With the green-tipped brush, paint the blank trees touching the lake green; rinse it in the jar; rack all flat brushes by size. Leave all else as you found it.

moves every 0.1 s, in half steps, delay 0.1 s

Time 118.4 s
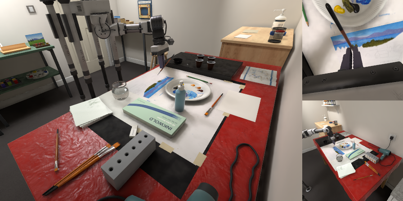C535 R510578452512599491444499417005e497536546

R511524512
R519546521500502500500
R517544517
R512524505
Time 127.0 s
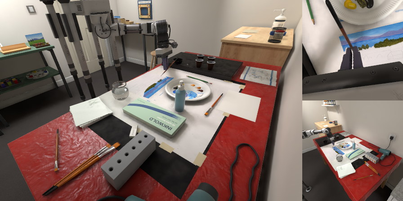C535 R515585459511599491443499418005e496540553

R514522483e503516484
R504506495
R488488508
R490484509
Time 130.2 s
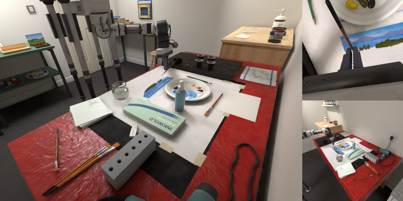C535 R516584461512599491443499418005e495540555

R501500498
hold
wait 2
R501500498
hold
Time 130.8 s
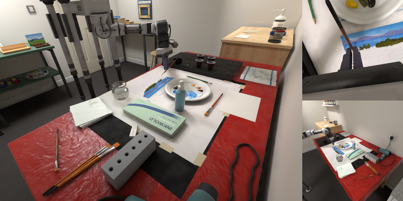C535 R516584461511599491443499418005e495540555

hold
hold
R521478478493500489500
R544456456484500479500
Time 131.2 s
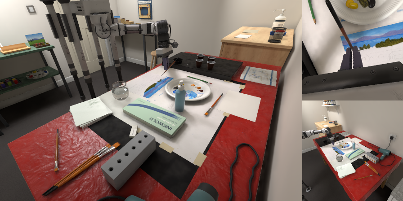C535 R518583460514599490443499418005e495539554

R565448432477500468500
R575458422475500464500
R570476425477500465500e506508468
R554494444480500473500e504518477
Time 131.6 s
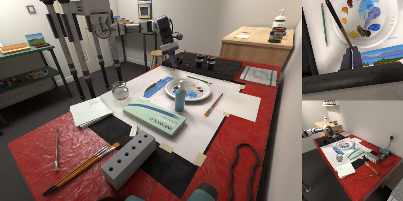C535 R532574445535590475443499418005e497537548

R530502467487500484500
hold
hold
R500502500
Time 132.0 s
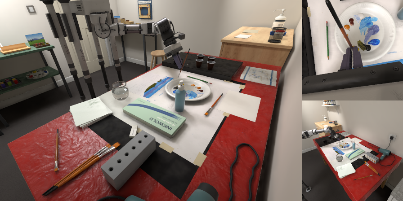C535 R535574441541586470443499418005e497539547

hold
hold
hold
R500502500
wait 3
R498508483
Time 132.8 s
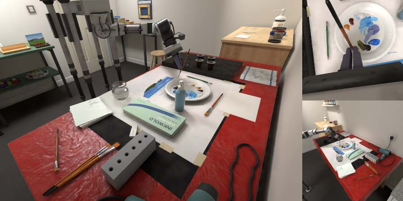C535 R535575441541586470443499418005e497539547

R496516468
R496522458
R496524461
R499526473
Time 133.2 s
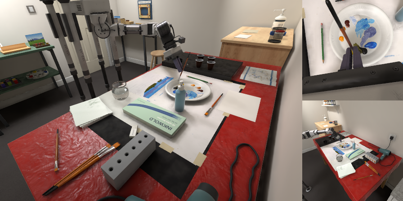C535 R535579434541586470443499418005e498540540

R502526486
R508520494
R512514492
R512510492
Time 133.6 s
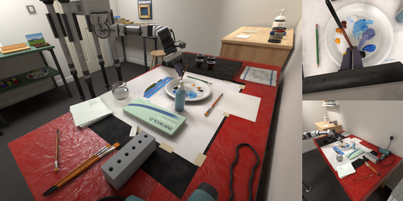C535 R536583432541586470443499418005e498542538

R509508492
hold
R501502498
hold
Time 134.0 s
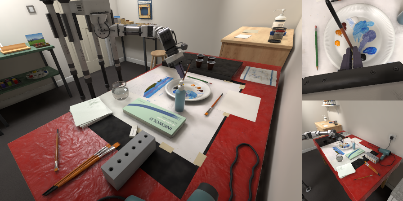C535 R537584431541586470443499418005e498542537

hold
R500480500
R497462503502500501500
R482464522505502507500
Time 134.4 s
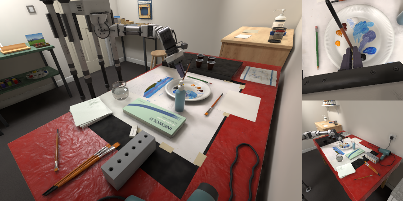C535 R537581431541586470443499418005e498540537

R463482547511502515500e499490530
R442502574515500523500e496500546
R427512588520500527500e494500547
R422516591521500528500e492500553
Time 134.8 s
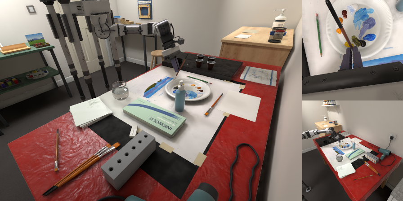C535 R527579444529593478442499418005e497539545

R427518585521500528500e492504548
R443514569516500524500e492504538
R457510552513500519500e494506526
R476506529e497502513
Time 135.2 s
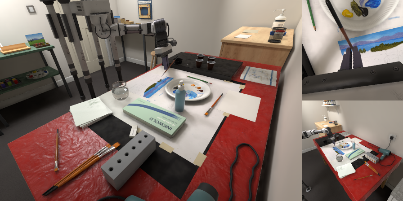C535 R514582458514598489443499418005e496540553

R490502509503500505500
hold
hold
R507514495
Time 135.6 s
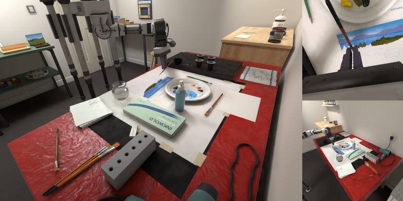C535 R513582459511599491443499418005e496540553

R515528489
R521534484
R521526487
R505504497
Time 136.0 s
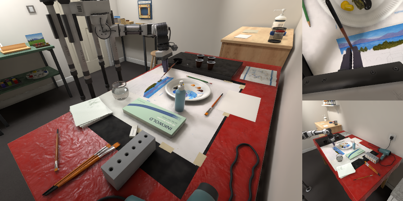C535 R517588457511599491443499418005e496542551

R490488509
R488484508
R500494500
R512510489
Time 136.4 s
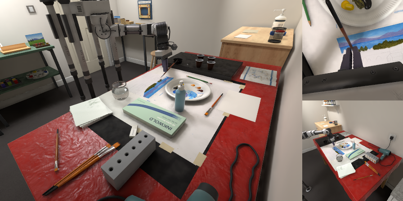C535 R515586458511599491443499418005e496541552

R519518487
R505506497
R490488509
R488484508
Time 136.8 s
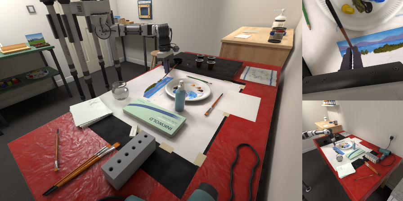C535 R517587456511599491443499418005e496542550

R500494500
R513510490
R517518488
R504506498
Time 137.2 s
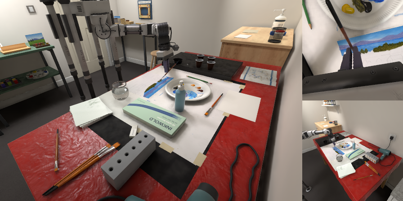C535 R518588456511599491443499418005e496541550

R489488507
hold
R500496500
R512510492
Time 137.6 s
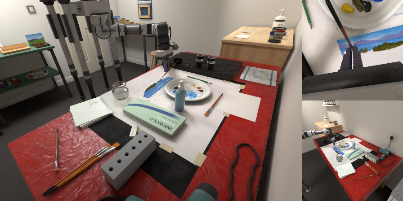C535 R517586457511599491443499418005e496540551

R517516488
R505504497
R489488507e498502509
hold
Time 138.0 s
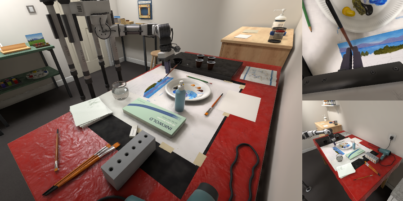C535 R518587456511599491443499418005e496541550

R500496500
R513510490
R519516487
R505504497
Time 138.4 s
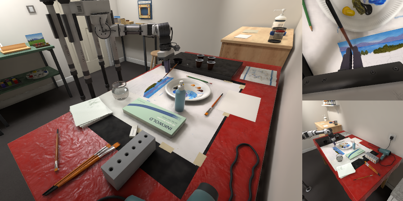C535 R519587455511599491443499418005e496541549

R488488511
R478484523
R481494523
R497510510
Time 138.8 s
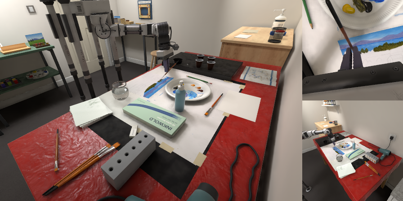C535 R517586458512599491443499418005e496541551

R511518496
R505506497
R491488508
R488484508
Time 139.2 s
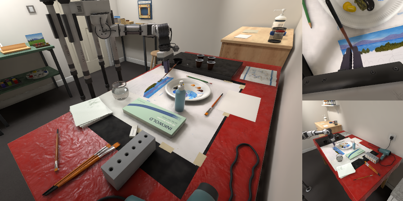C535 R517587459511599491443499418005e496541553

R500494500
R513510490
R519518487
R504506495
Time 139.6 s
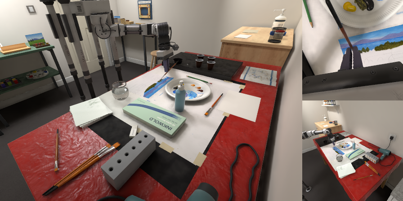C535 R518587458511599491443499418005e496541552

R490488509
R490478525
R499480530
R503488521
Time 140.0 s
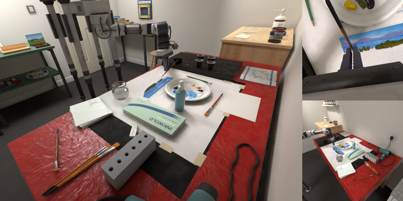C535 R517585460512599491443499418005e495540553

hold
R500500500
hold
R500502497
R496508486e503508487
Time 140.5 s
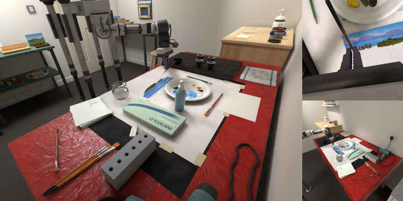C535 R517584462511599491443499418005e495540556

R495514475e505510478
R503520474e506512471
R514520480
R504506495
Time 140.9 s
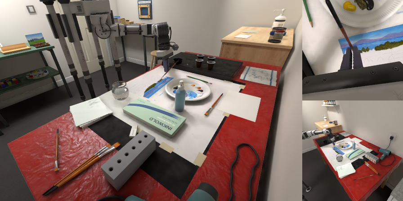C535 R518588458511599491443499418005e496542551

R488490508
R490484509
R500494500
R513510490
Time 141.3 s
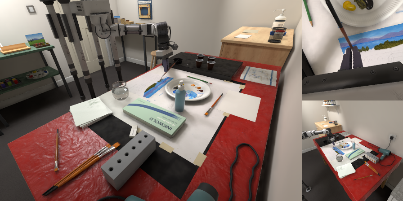C535 R517586458511599491443499418005e496541552

R517518486
R505504497
R491488508
R490484509
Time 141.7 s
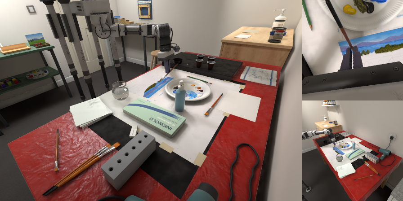C535 R518587458511599491443499418005e496541551

R500494500
R513510490
R519518487
R505506497
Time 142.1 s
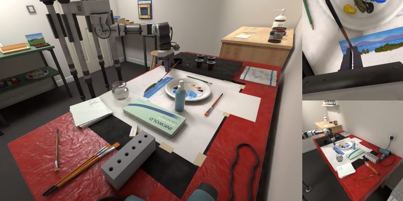C535 R519588457511599491443499418005e496541550

R488488508
R488484508
R500494500
R513510490
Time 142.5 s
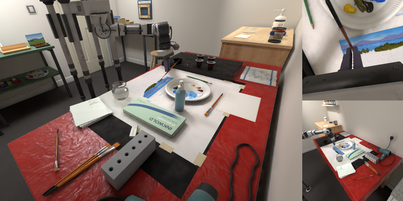C535 R518586458511599491443499418005e496541551

R519518487
R505506497
R487488510
R478484523
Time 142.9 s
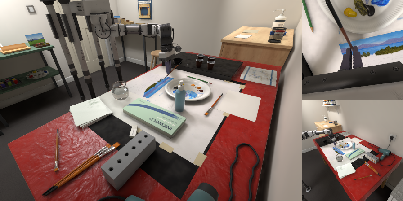C535 R519587457511599491443499418005e496541550

R481494526
R498510512e497512510
R512518495e501514493
R504506495e501504496
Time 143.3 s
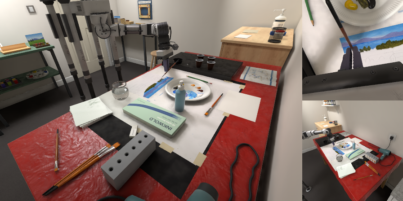C535 R518588459511599491443499418005e495542553

R489488507e499496504
R488484508
R500494500
R513512490
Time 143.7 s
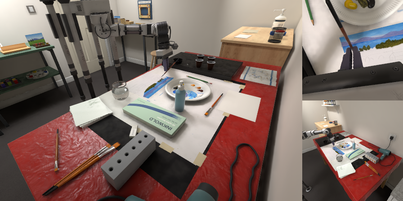C535 R517586460511599491443499418005e495541554

R519518487
R505504497
R488488508
R490484509
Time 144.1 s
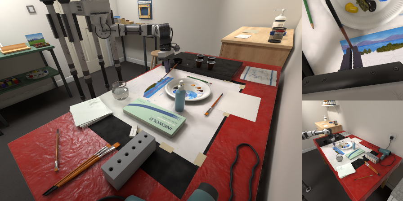C535 R518587459511599491443499418005e495542553

R500494500
R513510490
R517518486
R505506497
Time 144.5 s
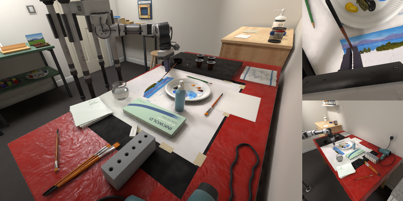C535 R519587459511599491443499418005e496541552

R488488511
R487478525
R494480532
R501488524
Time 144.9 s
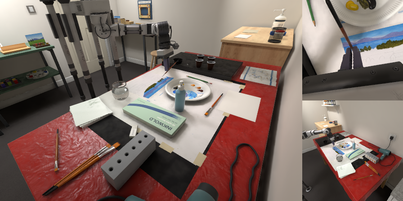C535 R518585462512599491443499418005e495540556

hold
hold
R500500500
R500500497
R500502484
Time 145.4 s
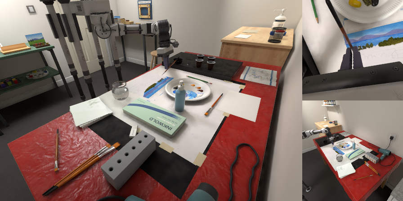C535 R518584463511599491443499418005e495540556

R502506473
R502510476
R504512485
R512516489
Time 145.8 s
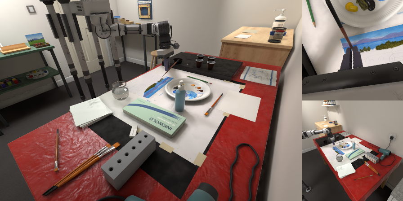C535 R518586459511599491443499418005e496540552

R517518488
R505506497
R490488509
R487484510
